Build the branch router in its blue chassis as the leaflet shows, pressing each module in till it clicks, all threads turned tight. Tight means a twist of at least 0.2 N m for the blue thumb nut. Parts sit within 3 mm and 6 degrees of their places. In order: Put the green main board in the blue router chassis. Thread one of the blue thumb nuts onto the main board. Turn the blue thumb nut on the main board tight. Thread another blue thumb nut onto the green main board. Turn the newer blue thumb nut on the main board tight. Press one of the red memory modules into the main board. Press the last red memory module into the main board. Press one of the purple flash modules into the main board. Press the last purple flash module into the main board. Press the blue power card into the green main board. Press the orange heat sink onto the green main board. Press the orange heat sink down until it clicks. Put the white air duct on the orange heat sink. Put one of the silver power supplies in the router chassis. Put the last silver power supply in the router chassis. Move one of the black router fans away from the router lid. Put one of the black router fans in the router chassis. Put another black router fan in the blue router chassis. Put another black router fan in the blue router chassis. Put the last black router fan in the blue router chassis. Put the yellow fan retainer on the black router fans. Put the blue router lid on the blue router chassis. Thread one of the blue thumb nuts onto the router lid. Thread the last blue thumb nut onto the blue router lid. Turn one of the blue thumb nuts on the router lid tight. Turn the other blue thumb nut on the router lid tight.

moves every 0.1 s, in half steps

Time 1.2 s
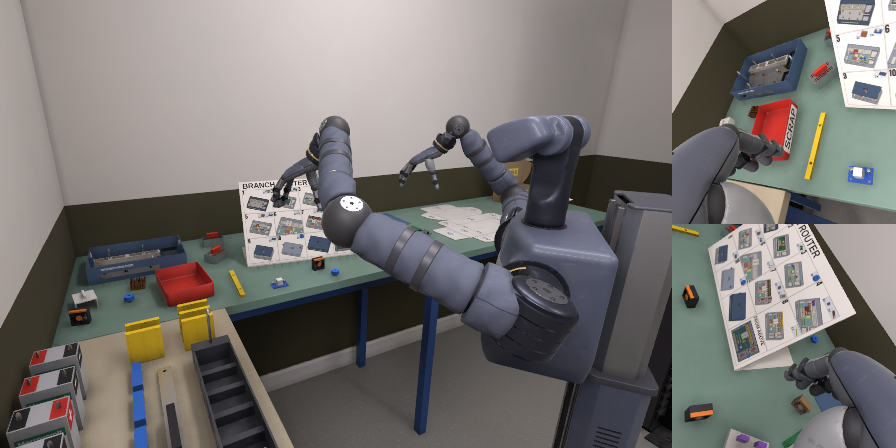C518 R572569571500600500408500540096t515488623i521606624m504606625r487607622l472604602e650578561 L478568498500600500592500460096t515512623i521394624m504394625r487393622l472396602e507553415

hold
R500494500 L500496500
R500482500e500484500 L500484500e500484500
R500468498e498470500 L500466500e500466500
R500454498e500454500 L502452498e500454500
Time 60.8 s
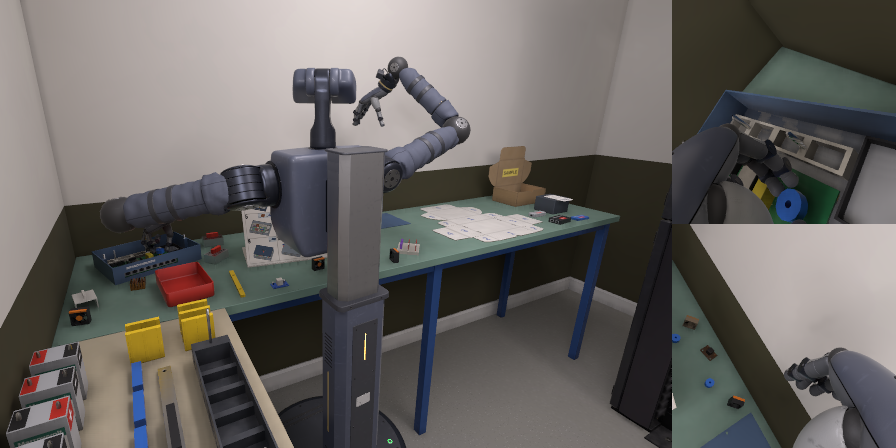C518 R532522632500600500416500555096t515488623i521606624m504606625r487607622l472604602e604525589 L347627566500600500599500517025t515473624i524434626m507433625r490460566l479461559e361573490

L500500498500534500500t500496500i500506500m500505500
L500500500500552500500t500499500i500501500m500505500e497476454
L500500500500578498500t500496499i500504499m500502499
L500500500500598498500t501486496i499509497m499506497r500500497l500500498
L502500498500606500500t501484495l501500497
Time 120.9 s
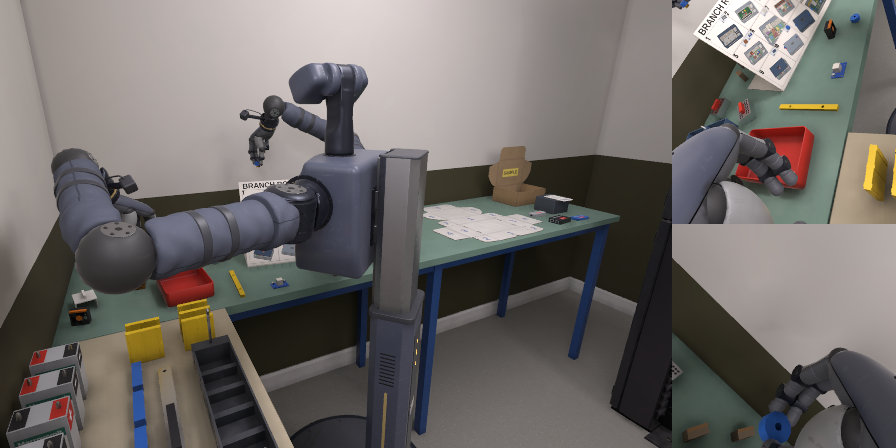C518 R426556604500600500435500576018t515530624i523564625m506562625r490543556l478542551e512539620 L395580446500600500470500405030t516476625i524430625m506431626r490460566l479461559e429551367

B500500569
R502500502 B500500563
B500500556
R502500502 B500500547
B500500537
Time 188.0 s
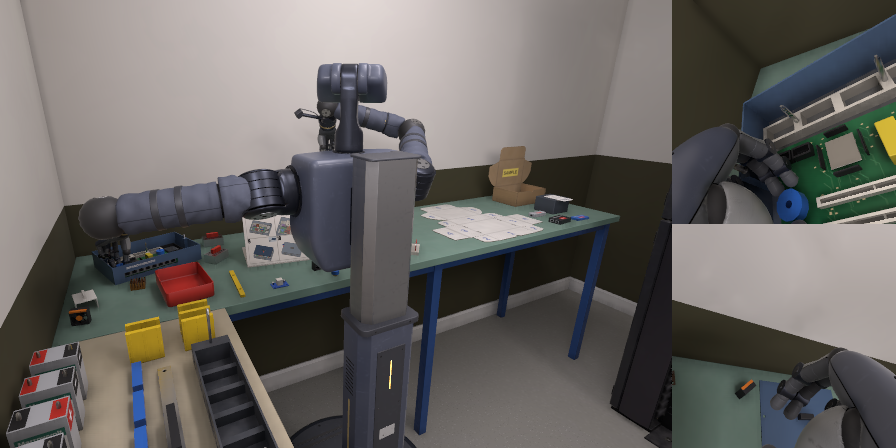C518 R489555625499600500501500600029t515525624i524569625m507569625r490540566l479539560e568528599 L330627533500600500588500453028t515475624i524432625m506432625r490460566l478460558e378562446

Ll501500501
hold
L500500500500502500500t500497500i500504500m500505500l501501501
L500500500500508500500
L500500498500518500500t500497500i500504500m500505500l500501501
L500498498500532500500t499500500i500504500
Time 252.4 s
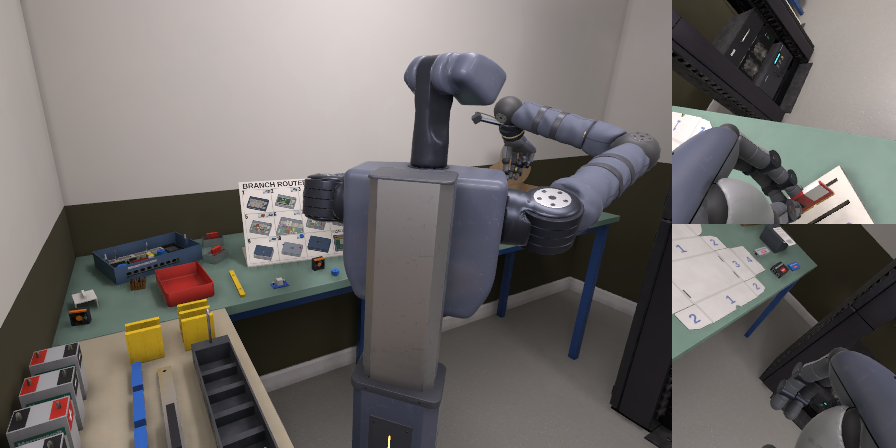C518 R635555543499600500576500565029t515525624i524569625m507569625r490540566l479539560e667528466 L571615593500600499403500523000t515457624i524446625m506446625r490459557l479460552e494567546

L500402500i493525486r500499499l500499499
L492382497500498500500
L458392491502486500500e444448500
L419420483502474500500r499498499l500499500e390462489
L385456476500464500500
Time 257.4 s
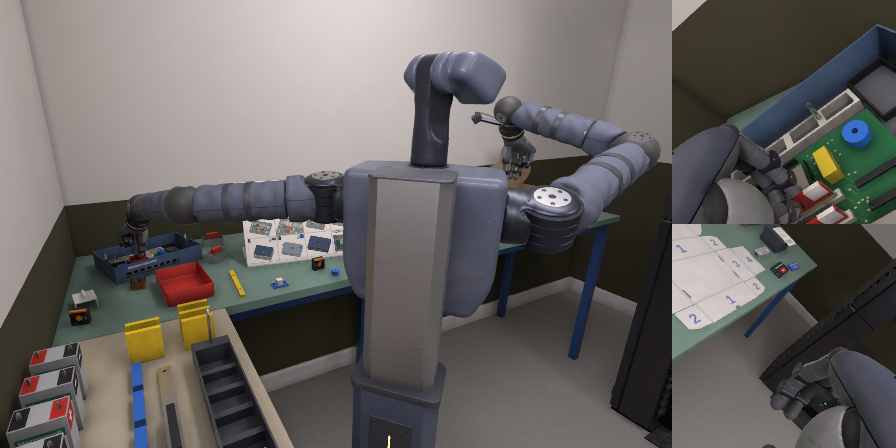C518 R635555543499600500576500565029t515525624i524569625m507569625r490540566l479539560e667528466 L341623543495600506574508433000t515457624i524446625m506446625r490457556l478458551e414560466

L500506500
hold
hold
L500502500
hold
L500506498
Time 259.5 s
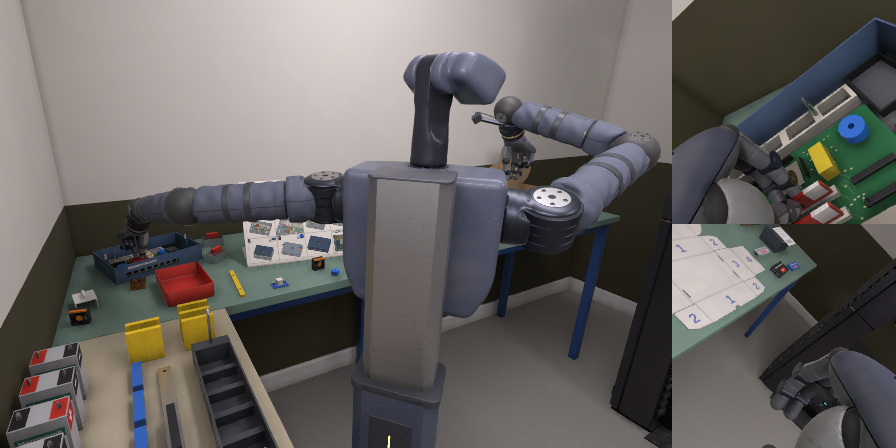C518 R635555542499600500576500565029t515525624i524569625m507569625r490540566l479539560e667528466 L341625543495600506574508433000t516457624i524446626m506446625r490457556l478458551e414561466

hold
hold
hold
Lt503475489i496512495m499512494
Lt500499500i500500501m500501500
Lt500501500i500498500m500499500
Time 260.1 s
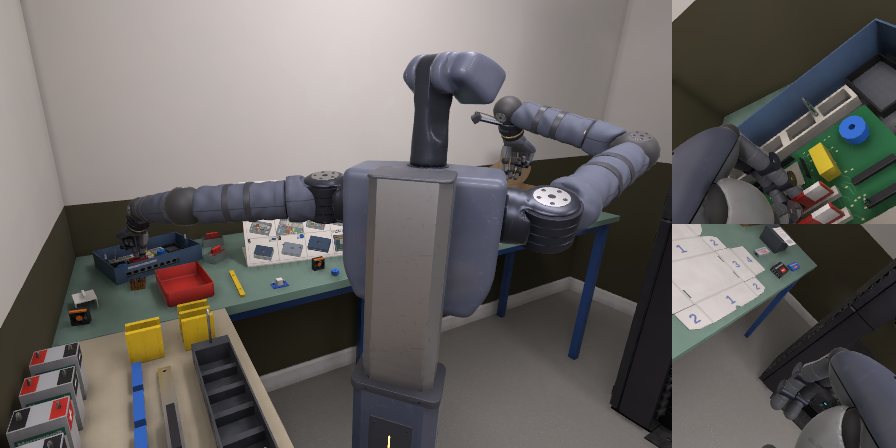C518 R635555542499600500576500565029t515525624i524569625m507569625r490540566l479539560e667528466 L341624543495600506574508433000t516459625i524445627m507445626r490457556l478458551e414561466

Lt500502499i501497499m499497499
Lt500503499i501494500m500497499
Lt500505499i500496499m500496499r500501502l500501501
Lt500505500i499499499m500497500r501503503l501502505
Lt499505501m500500501r500502506l500501503
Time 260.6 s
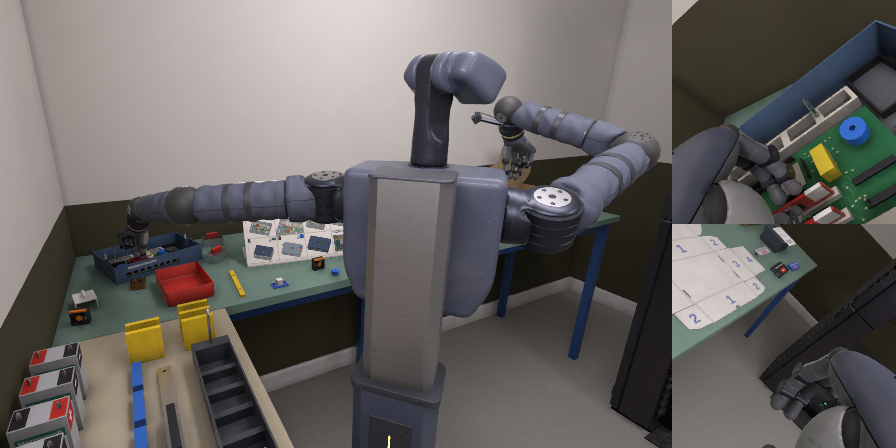C518 R635555542499600500576500565029t515525624i524569625m507569625r490540566l479539560e667528466 L341624543495600506574508433007t516463623i524441625m507440624r490459558l478460554e414560466

L504486498t499504501r500501504l501501505
L512460495t499504501l501501504
L529438486i500500501r500500502
L554428473t500499501r500500502l500501502
L562436472t500498500r500500502l500500502e507468426
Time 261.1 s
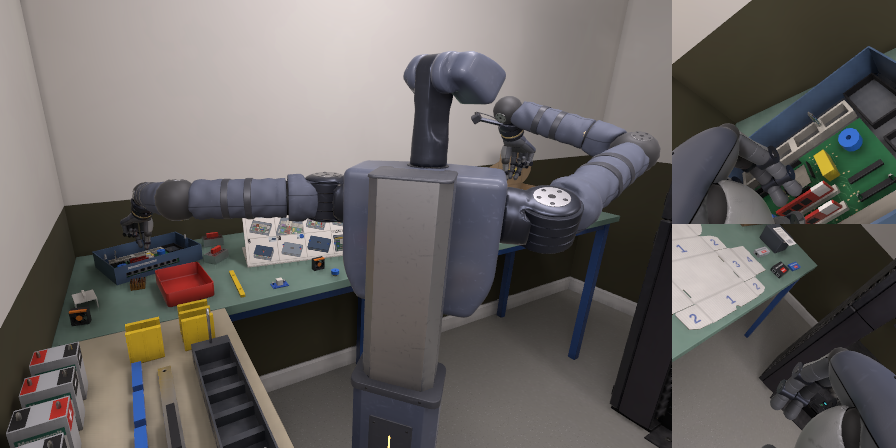C518 R635555542499600500576500565029t515525624i524569625m507569625r490540566l479539560e667528466 L349611540495600506574508433010t515466625i524441626m507442625r490460563l479461559e414554457

L552456477r500500502e508482444
L533478488r500500502
L512492497r500500502
L502500500
hold
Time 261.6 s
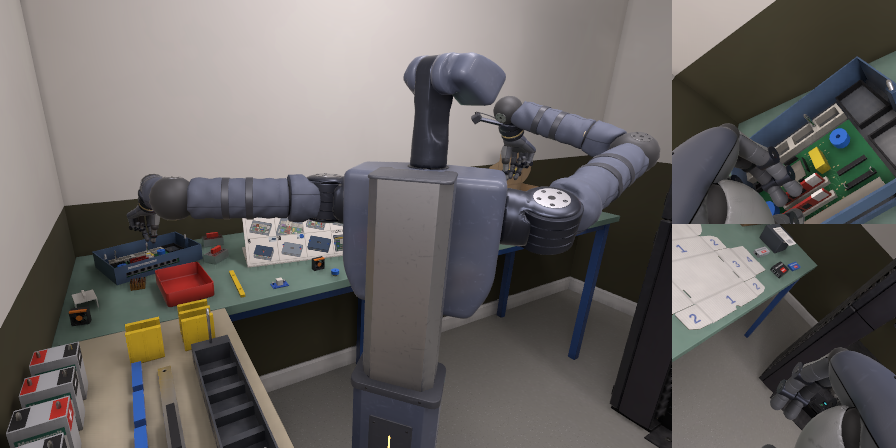C518 R635555543499600500576500565029t515525624i524569625m507569625r490540566l479539560e667528466 L355606538495600506574508433008t515465624i524441626m507442625r490460566l478461560e415551449

hold
B500500495
B500500481
R502500500 L502500502 B500500465
B500500458
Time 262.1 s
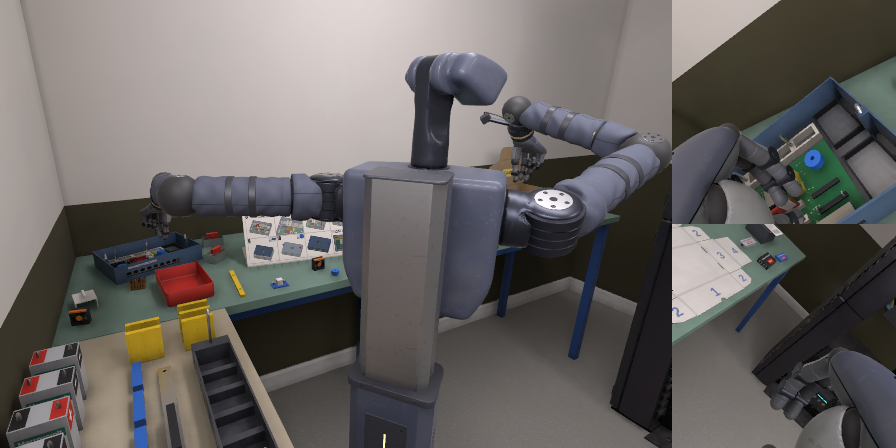C518 R642555536500600500580500560029t515525624i524569625m507569625r490540566l479539560e669528460 L363607550496600507569508428008t515465624i524441626m507442625r490460566l479461560e416551455

B500500465
R502500498 B500500482
R496498500 L494502496
hold
L496502500
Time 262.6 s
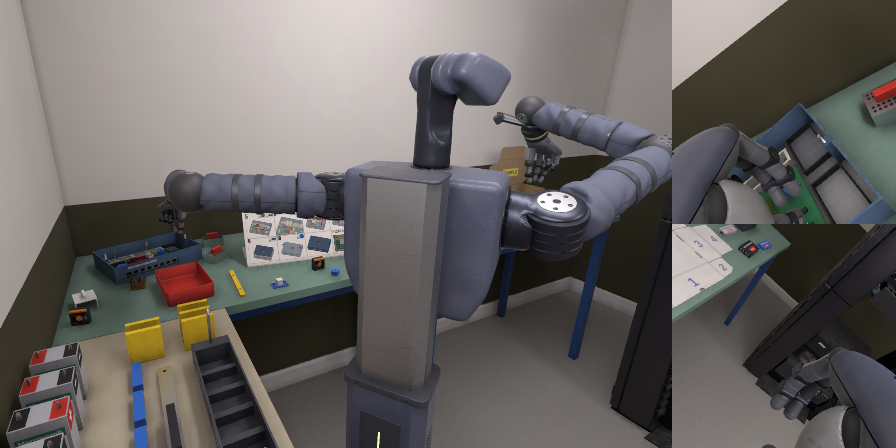C518 R647555531499600500583500556029t515525624i524569625m507569625r490540566l479539560e671528452 L369607558496600507565508425008t515465624i524441626m507442625r490460566l479461560e418551463

hold
hold
hold
hold
R498500500
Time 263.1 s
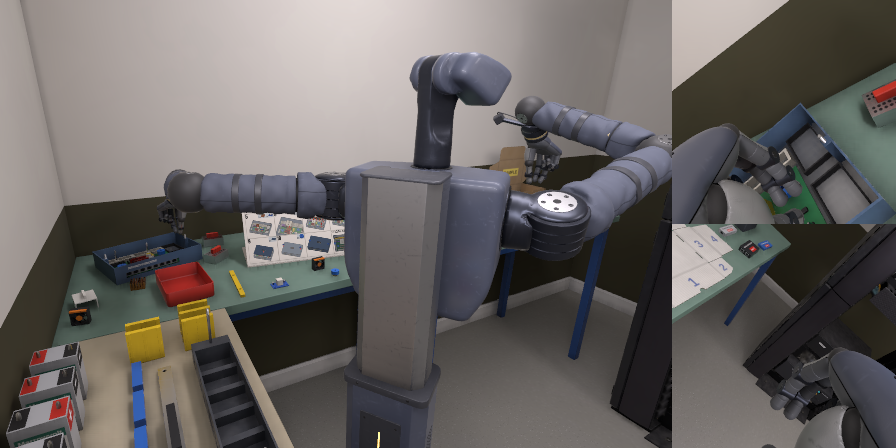C518 R647555531499600500583500556029t515525624i524569625m507569625r490540566l479539560e671528452 L369606558496600507565508425008t515465624i524441626m507442625r490460566l479461560e418551463

hold
L502496500t500503501i500497500m500497500
L502474500t500505501i500496500m500495500
L500446500t500504500
L498412498
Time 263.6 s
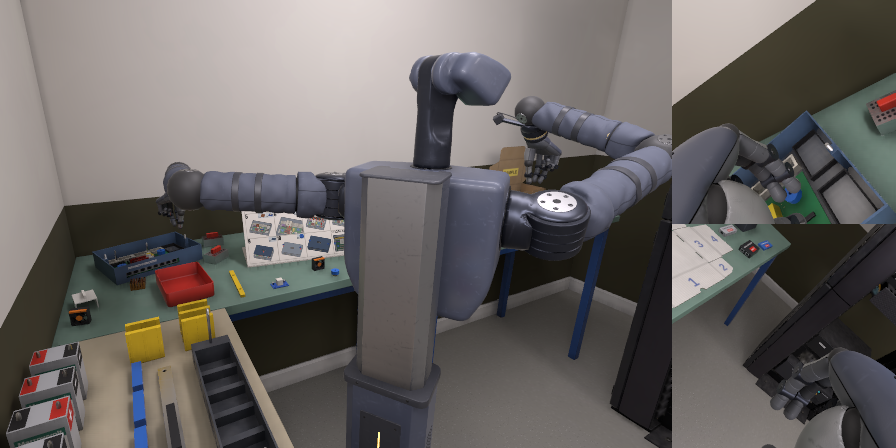C518 R647555531499600500583500556029t515525624i524569625m507569625r490540566l479539560e671528452 L369599558496600507565508425016t515469625i524438626m507437625r490460566l479461560e419550463

L500386498
L504372500
L512374503500504500500
L548402509498518500500
L589436518498534502500
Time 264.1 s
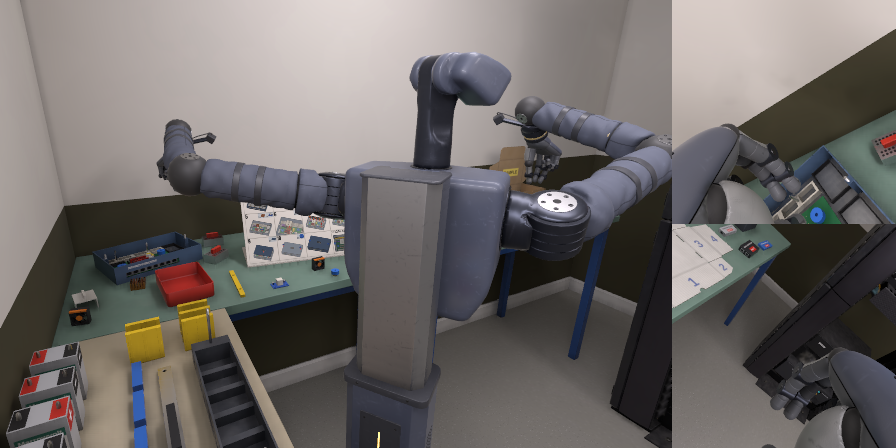C518 R647555531499600500583500556029t515525624i524569625m507569625r490540566l479539560e671528452 L376569560496600506558507419017t515469624i524437626m507437625r490460566l479461560e419542464

L617468524498542502500
L627488524498546502500
L629498526496548502500
L629502526496548502500
L629502526498548500500
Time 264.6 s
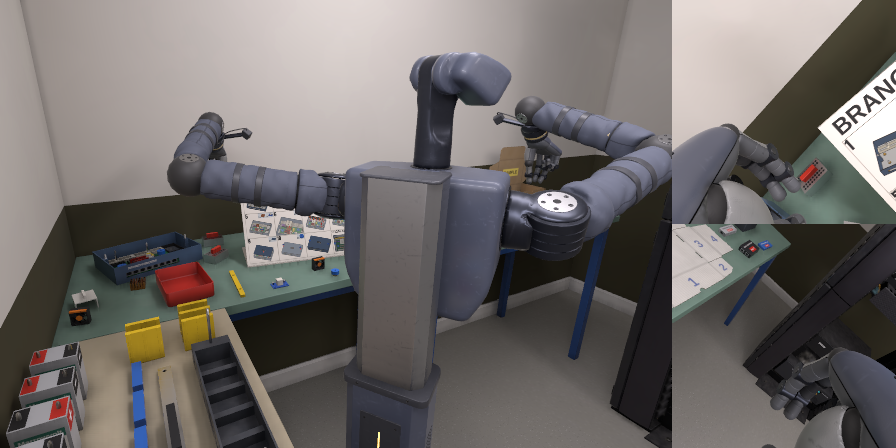C518 R647555531499600500583500556029t515525624i524569625m507569625r490540566l479539560e671528452 L409566567496600505519506402017t515469624i524437626m507437625r490460566l479461560e419542464

L629500526498546500500
L629500526498546500500
L629502524496548500500e499516552
L629500526498548500500
L627500526498546500500
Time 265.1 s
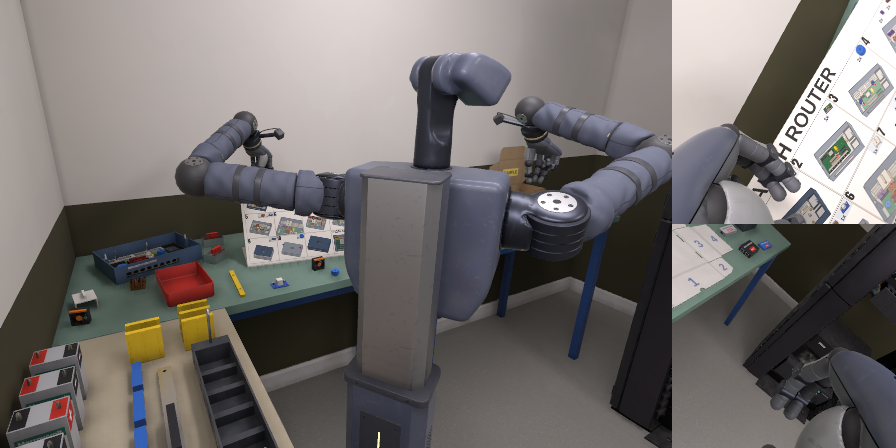C518 R647555531499600500583500556029t515525624i524569625m507569625r490540566l479539560e671528452 L444566574497600504476504403017t515469624i524437626m507437625r490460566l479461560e419545475

L627500526498546500500
L627502524498548500500
L629500524498548500500
L629500526498546500500
L629500526498546500500
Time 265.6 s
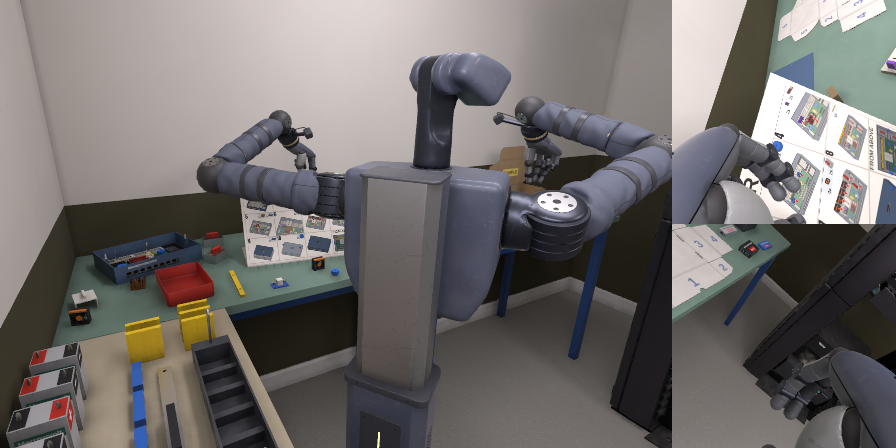C518 R647555531499600500583500556029t515525624i524569625m507569625r490540566l479539560e671528452 L478566581498600503437501423017t515469624i524437626m507437625r490460566l479461560e423549497

L627500526498546500500
L627500526498546500500
L627500526498548500500
L629500524498548500500e584520602
L629500524498546500500e594514594
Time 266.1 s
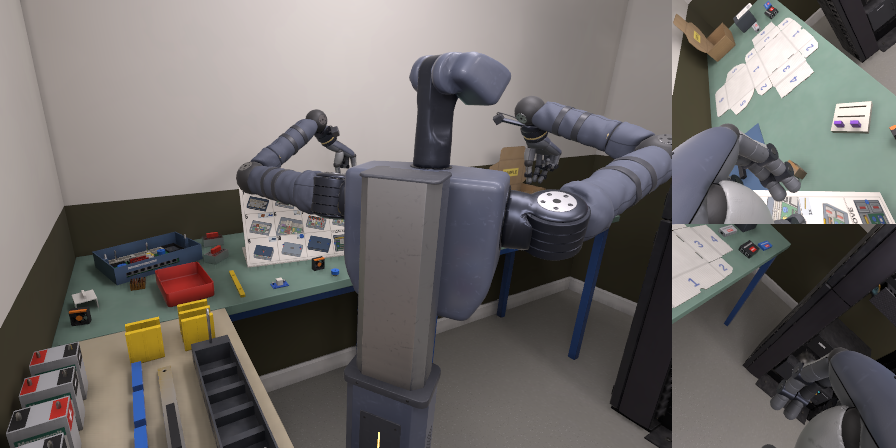C518 R647555531499600500583500556029t515525624i524569625m507569625r490540566l479539560e671528452 L513566589499600502410500457017t515469624i524437626m507437625r490460566l479461560e441556527

L629500524498546500500e603504587
L629500524500546500500e611504577
L629498524500546500500e620498568
L627500524500546500500
L625504524500546498500
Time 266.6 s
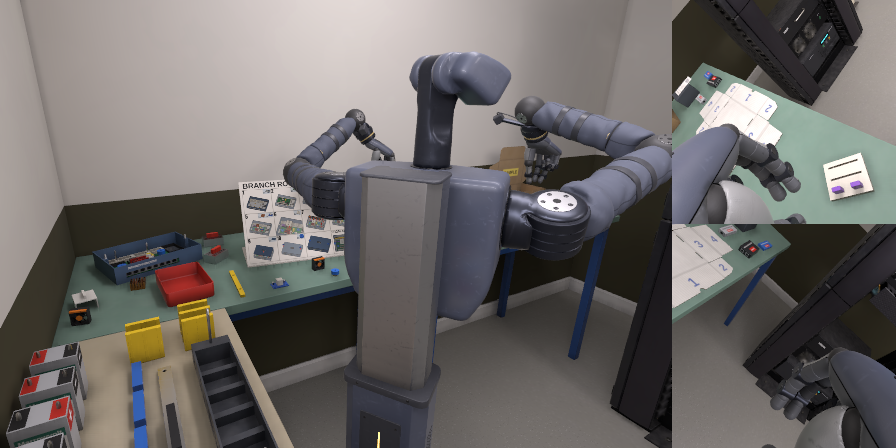C518 R647555531499600500583500556029t515525624i524569625m507569625r490540566l479539560e671528452 L547566596499600501400499499017t515469624i524437626m507437625r490460566l479461560e472555547

L621514522498544498500
L597536518500536500500
L569560515500526500500
L536578508
L510586503502504498500
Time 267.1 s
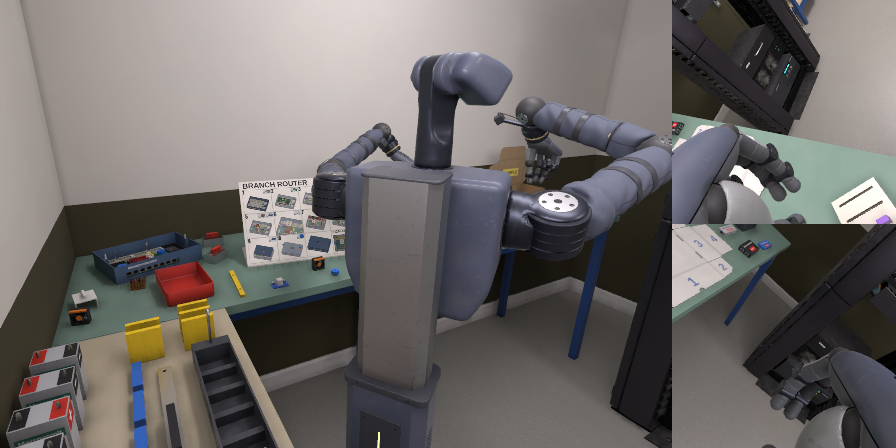C518 R648555531499600500583500556029t515525624i524569625m507569625r490540566l479539560e671528452 L567581600499600499403500524017t515469624i524437626m507437626r490460566l479461560e497557552

L496588502e478546497
R498498500 L496588500e478544495
L500590498e482542493
L500590500
L500588500
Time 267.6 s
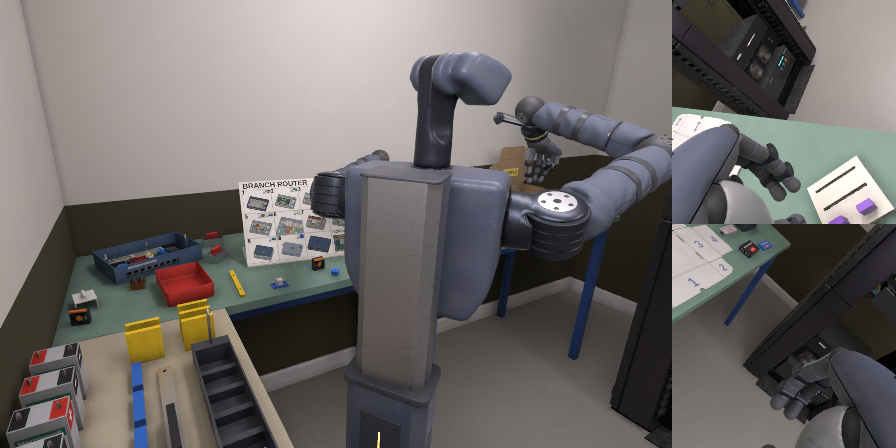C518 R648555531499600500583500556029t515525624i524569625m507569625r490540566l479539560e671528452 L566605600500600500403500524017t515469624i524437626m507437626r490460566l479461560e493569551

L498586500
L500570500
L500552500
L500526500
L500508500
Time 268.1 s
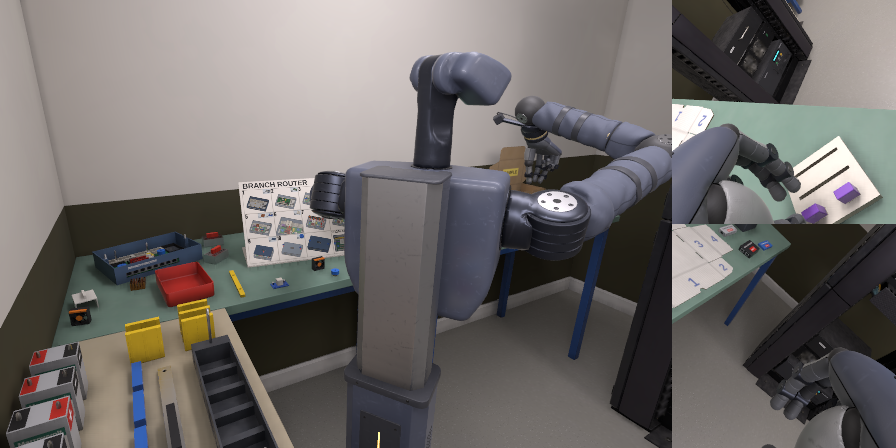C518 R648555531499600500583500556029t515525624i524569625m507569625r490540566l479539560e671528452 L566619600500600500403500524017t515469624i524437626m507437626r490460566l479461560e493577549

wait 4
L498500498
hold
hold
L500498500
hold
L500502500
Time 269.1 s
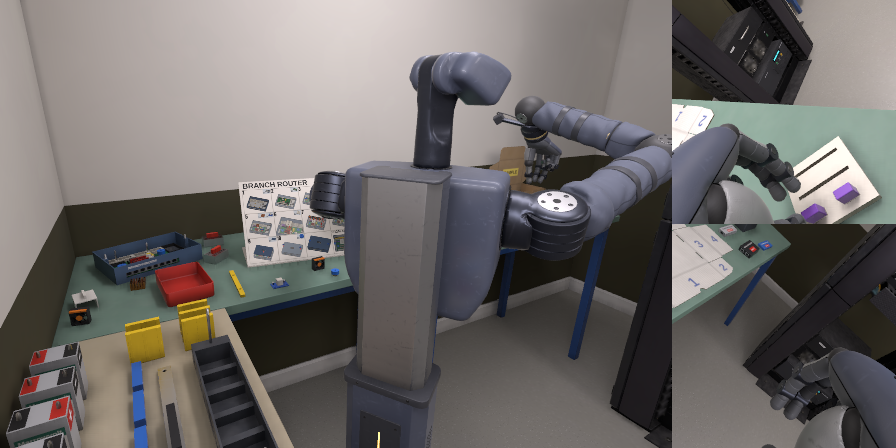C518 R647555531499600500583500556029t515525624i524569625m507569625r490540566l479539560e671528452 L566619600500600500403500524017t515469624i524437626m507437626r490460566l479461560e493577549

L500520500
L500540502498498500500
L500548502
L502540500
L500524498
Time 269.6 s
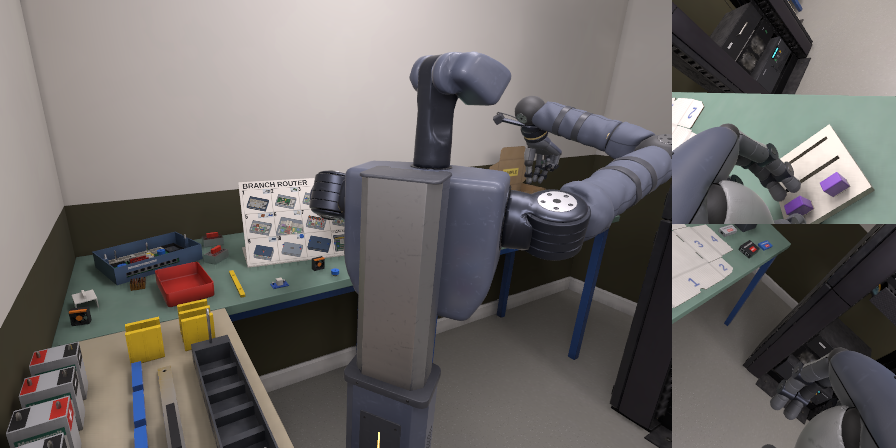C518 R647555531499600500583500556029t515525624i524569625m507569625r490540566l479539560e671528452 L566628600500600499403500523017t515469624i524437626m507437626r490460566l479461560e494580548

hold
hold
hold
Lt500496500i500505500m500504500
Lt500495500i500506500m500506500
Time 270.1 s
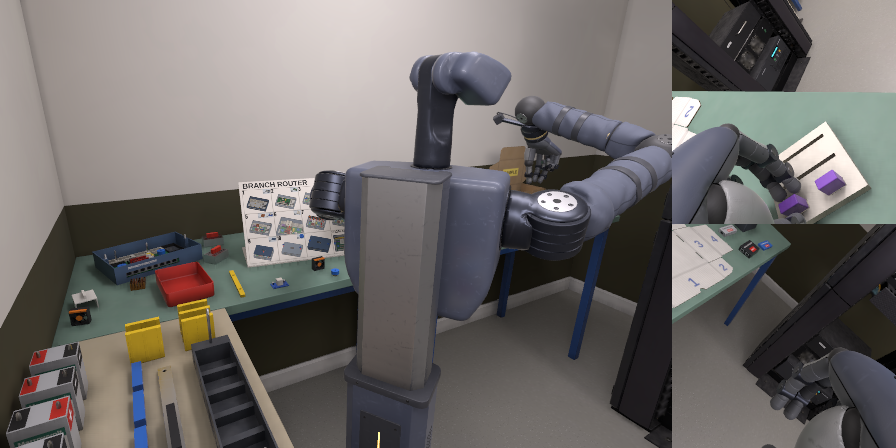C518 R647555531499600500583500556029t515525624i524569625m507569625r490540566l479539560e671528452 L566629600500600500403500523013t515467624i524440626m507439626r490460566l479461560e494581548

L500500500t500495500i500507500
Lt500495500i500507499m500506499
Lt500499500m500506500
Lt501493498i499505498m499503498
Lt503474489i497513495m499510494r500500498l500500498
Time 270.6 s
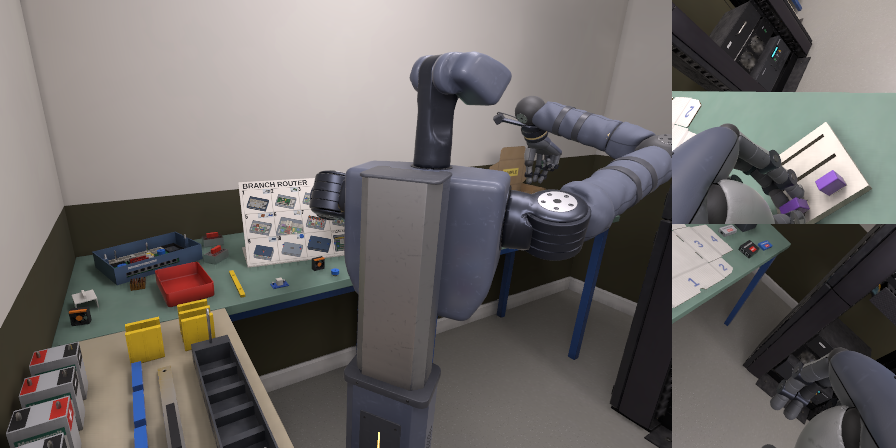C518 R648555531499600500583500556029t515525624i524569625m507569625r490540566l479539560e671528452 L566629600500600500403500523005t515465625i524445626m506444625r490460566l479461560e494581548

Lt506458476i495520490m498517489r500500497l501500497
L500498500t507454471i494524488m498521487
L500488500i494525487m497522487r500500497l501499497
L500472500r500500497
L500446500l500500498e493472510
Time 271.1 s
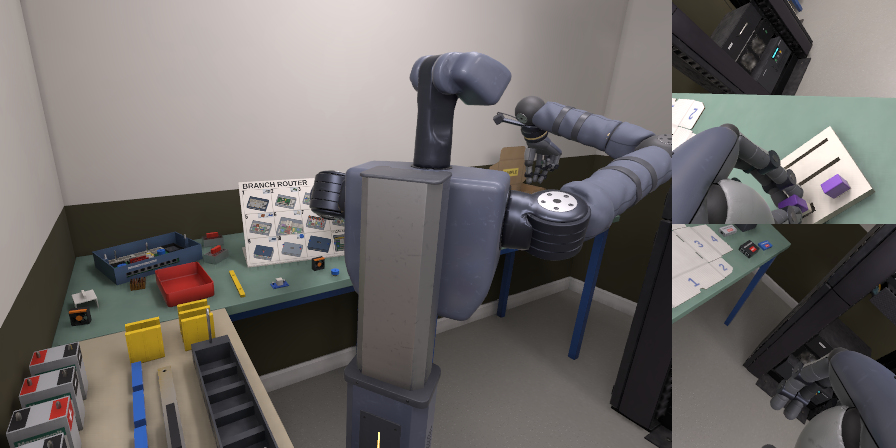C518 R647555531499600500583500556029t515525624i524569625m507569625r490540566l479539560e671528452 L566625600500600500403500523002t514462623i523445626m507444625r490460561l479460556e494580548

L500424500t508457473i494526486m497523486r500500497l500500498
L500414500
L500416498r500499497l500499498
L500432500
L500454500r500499498l500499498
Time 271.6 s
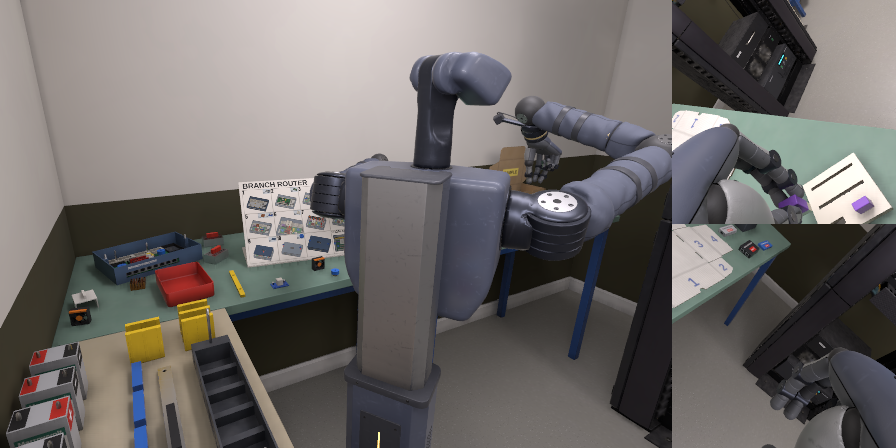C518 R647555531499600500583500556029t515525624i524569625m507569625r490540566l479539560e671528452 L566605600500600500403500523002t515462623i524445626m507444625r490459558l478459553e493571550

L500476500
hold
Lr499499499l500499499
hold
L496500498
L474496492500486500500
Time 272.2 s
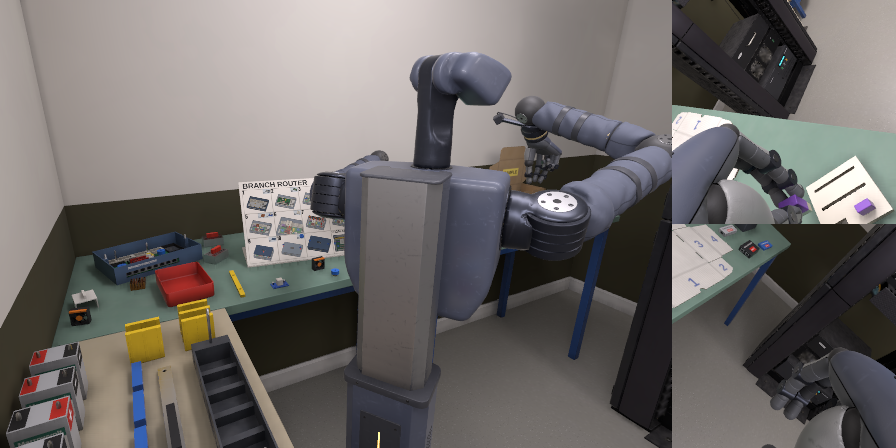C518 R648555531499600500583500556029t515525624i524569625m507569625r490540566l479539560e671528452 L565603599500600500402500522002t515462623i524445626m507444625r490458556l478458551e493570550

L445490484500468500500
L410486474500450500500e368502469
L384482464500434500500
L372480460500426500500
L372478458500426500500
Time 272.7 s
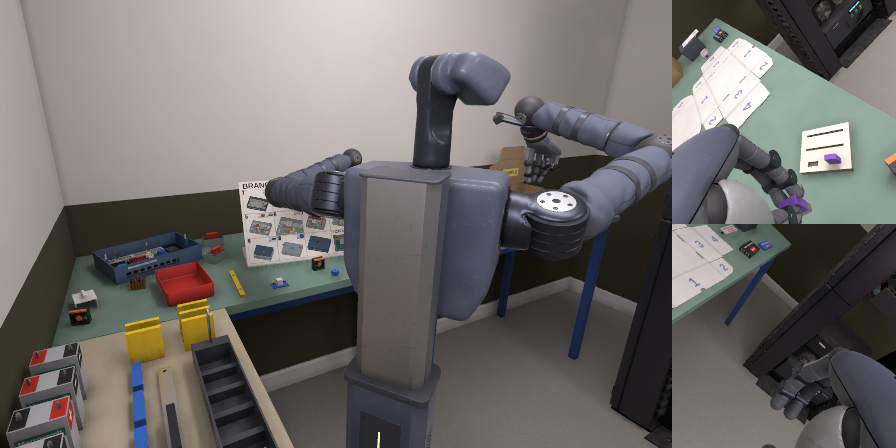C518 R647555531499600500583500556029t515525624i524569625m507569625r490540566l479539560e671528452 L538598591500600501405500468002t515462623i524445626m507444625r490458556l478458551e459569539

L374476458498426500500
L374478458498426500500
L372480460500426500500
L372478462500426500500
L380480462498430500500
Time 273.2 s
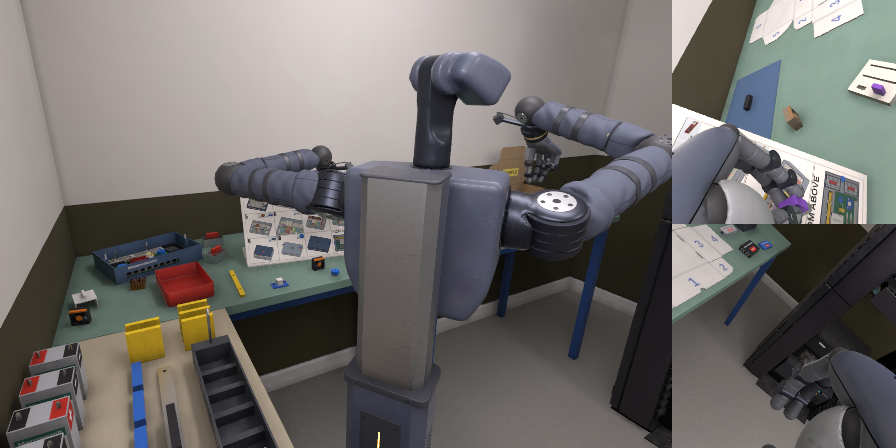C518 R647555531499600500583500556029t515525624i524569625m507569625r490540566l479539560e671528452 L504593580500600501447501415002t515462623i524445626m507444625r490458556l478458551e430554512

L392482467498436500500
L417486475498450500500e472466432
L445490484500466500500
L472496492500482502500
L490500497
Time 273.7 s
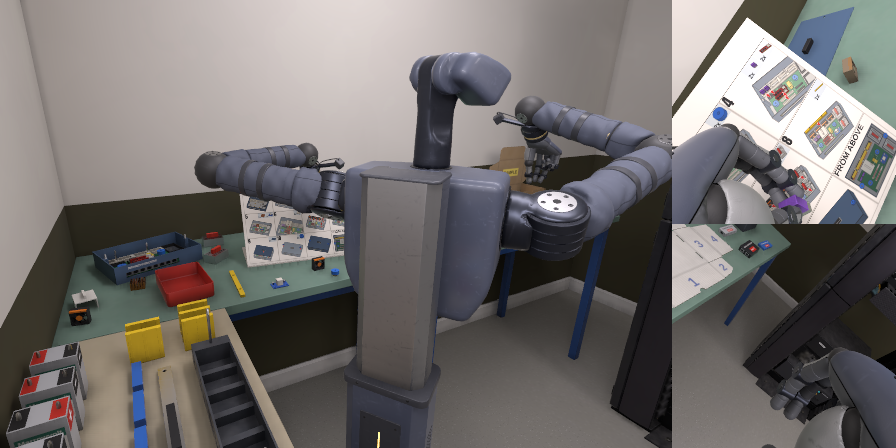C518 R647555531499600500583500556029t515525624i524569625m507569625r490540566l479539560e671528452 L488590575500600501478501402002t515462623i524445626m507444625r490458556l478458551e423544496

hold
hold
hold
B500500506
B500500516
B500500530
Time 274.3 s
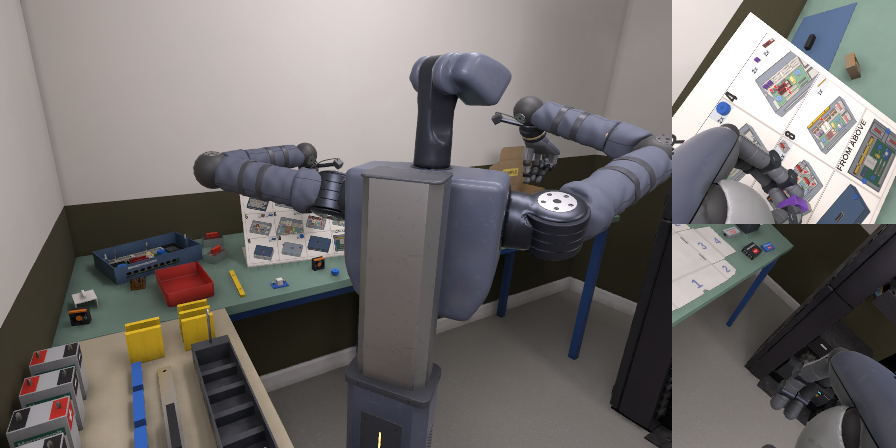C518 R646555533499600500582500558029t515525624i524569625m507569625r490540566l479539560e670528454 L485590574499600500480500402002t515462623i524445626m507444625r490458556l478458551e422544494

L496500500 B500500542
R496500502 B500500553
L496500500500500498500 B500500561
B500500569
R498498500 L498500498 B500500574
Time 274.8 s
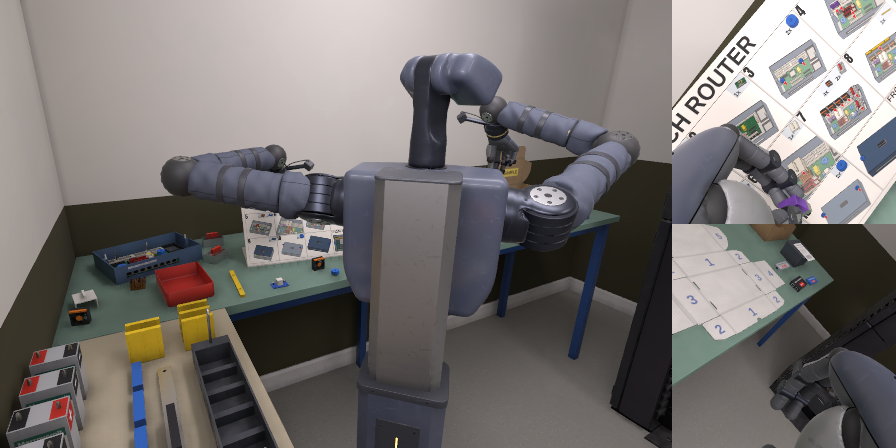C518 R622555552499600500569500573029t515525624i524569625m507569625r490540566l479539560e662528480 L456590559500600500500500400002t515462623i524445626m507444625r490458556l478458551e411544468

B500500577
B500500577
B500500577
B500500573
B500500568
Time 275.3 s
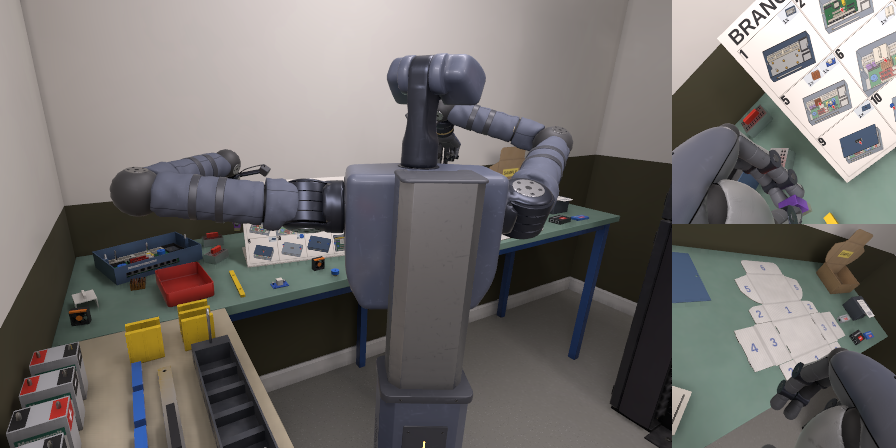C518 R583555569499600500545500589029t515525624i524569625m507569625r490540566l479539560e642528511 L423590529500600500528500404002t515462623i524445626m507444625r490458556l478458551e405544428

B500500560
B500500551
B500500540
R504500500 L502498502 B500500528
L504498502t509458473i493526485r500499499 B500500516
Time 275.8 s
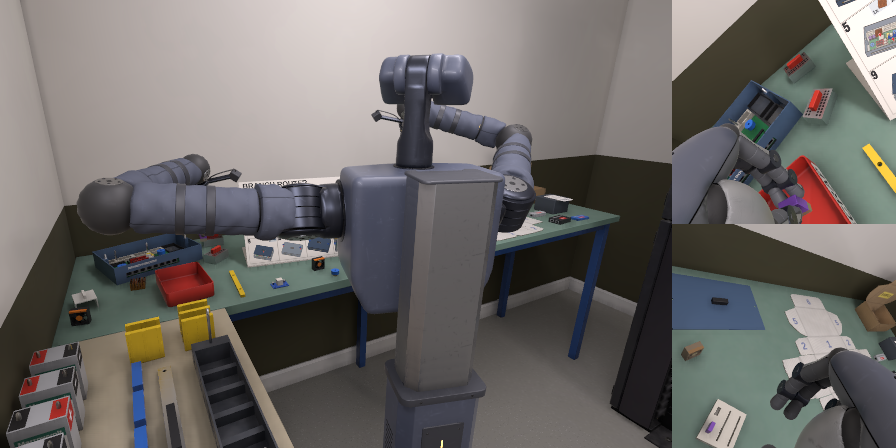C518 R558555574500600500529500596029t515525624i524569625m507569625r490540566l479539560e626528528 L407590507500600500545500411002t515462623i524445626m507444625r490458556l478458551e407544404

R506502500 L504500504 B503500505
B513500500
B527500499
B541500500
B552500500
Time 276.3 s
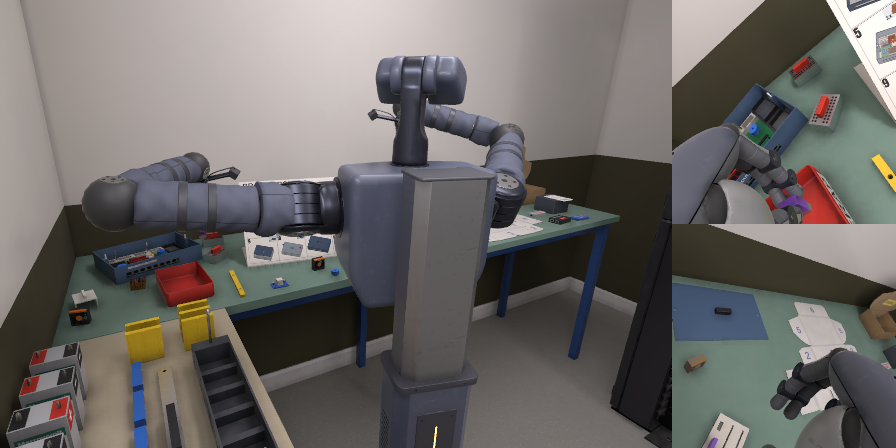C518 R555555583499600500528500596029t515525624i524569625m507569625r490540566l479539560e624528538 L404590515500600501546501411002t515462623i524446626m507444625r490457556l478458551e405544414

B558500500
B559500500
B555500501
B548500501
B536500500
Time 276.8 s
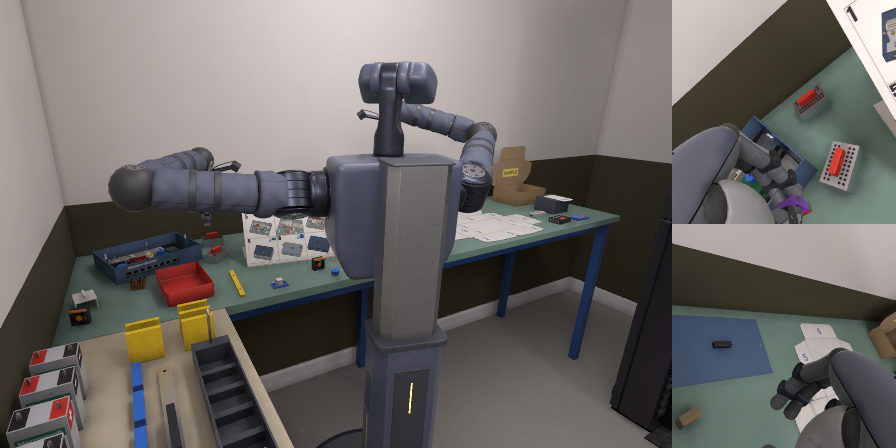C518 R549556614499600500528501596029t515525624i524569625m507569625r490540566l479539560e617528568 L398590546500600500546500411002t515462623i524445626m507444625r490457556l478458551e399544443

B521500500
L503496492 B507500497
B500500486
B499500471
R504498500 L504498502 B500500465
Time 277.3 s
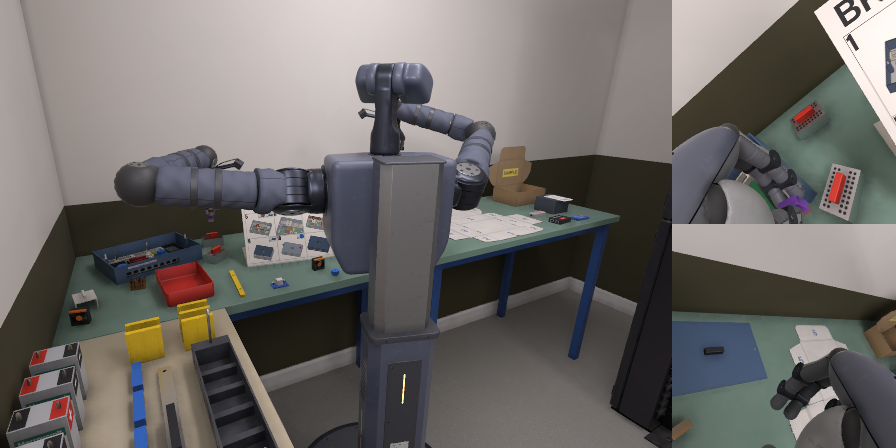C518 R553555617499600500532500595029t515525624i524569625m507569625r490540566l479539560e620528569 L400590554500600501542501409002t515462623i524445626m507444625r490457556l478458551e397544453

B500500474
L500502506
hold
R495496492 L495500492
hold
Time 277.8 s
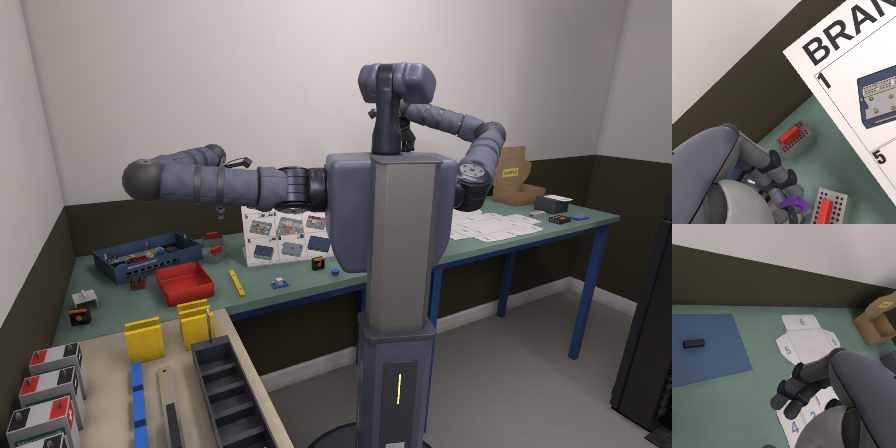C518 R560555617499600500536500593029t515525624i524569625m507569625r490540566l479539560e625528565 L404590561500600500538500407002t515462623i524445626m507444625r490457556l478458551e396544460

hold
hold
hold
hold
L478488493500496500500
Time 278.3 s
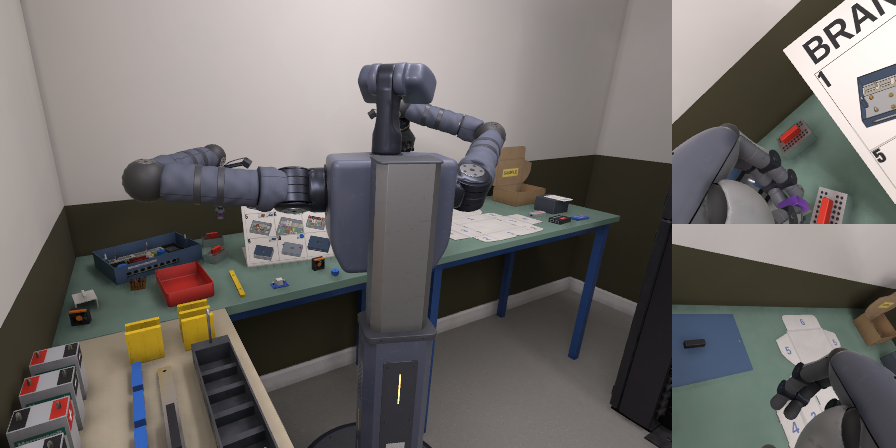C518 R560555617499600500536500593029t515525624i524569625m507569625r490540566l479539560e624528565 L404590561500600500538500407002t515462623i524445626m507444625r490457556l478458551e396544459

L455476489500492500500
L423480481502488500500
L396490473502484502500
L380498468502480502500
L376500470502480502500
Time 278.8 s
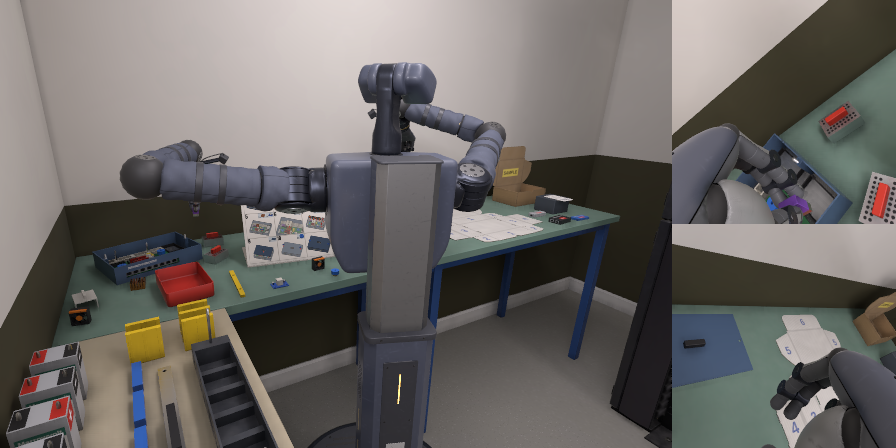C518 R560555617499600500536500593029t515525624i524569625m507569625r490540566l479539560e624528565 L382587556499600501549502413002t515462623i524445626m507444625r490457556l478458551e399541453

L376500470502480502500
L378500470502480502500e498508502
L378500470502480502500
L378498470502480502500
L378500470502480502500
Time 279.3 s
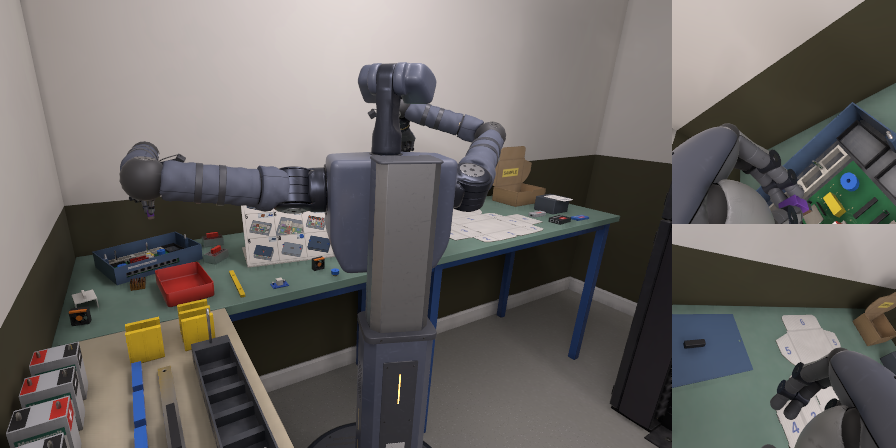C518 R560555617499600500536500593029t515525624i524569625m507569625r490540566l479539560e625528565 L349587547498600503564503423002t515462623i524445626m507444625r490457556l478458551e398542454

L380502470502480502500
L388514473502482502500
L399528477502484502500
L431554485500488502500
L464574492500494502500
